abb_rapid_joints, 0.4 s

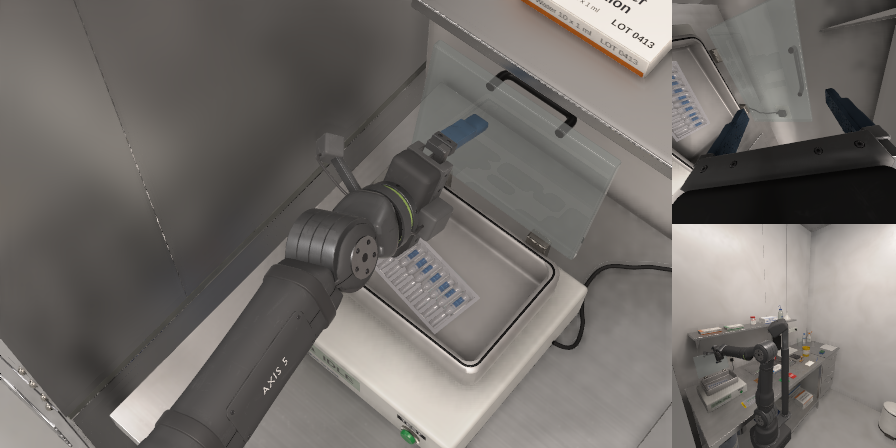R joints 79 1 96 -25 23 -62, 91 -561 358, 0 -88 -47, 0 -47 88, 110. Camera -234 -44 1401, 32 -32 -89, -75 -66 -3
MoveAbsJ [79.1,1.0,96.0,-25.0,23.2,-61.7], vmax, fine, tool0;
g_MoveTo 110.0;

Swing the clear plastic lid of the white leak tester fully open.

Stop;
